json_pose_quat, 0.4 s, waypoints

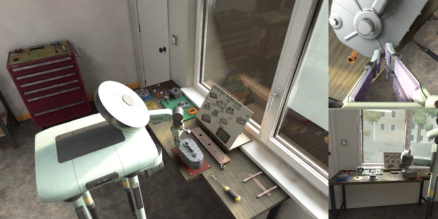R 507 210 99, 0 0 -100, -81 -58 0, 7. Base. Camera -6 -764 1209, 32 73 -60, 90 -43 -4
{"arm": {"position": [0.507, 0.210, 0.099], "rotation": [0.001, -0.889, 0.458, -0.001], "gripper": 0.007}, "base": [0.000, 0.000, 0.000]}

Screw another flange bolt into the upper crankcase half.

{"arm": {"position": [0.508, 0.210, 0.098], "rotation": [0.001, -0.655, 0.756, 0.000], "gripper": 0.004}}
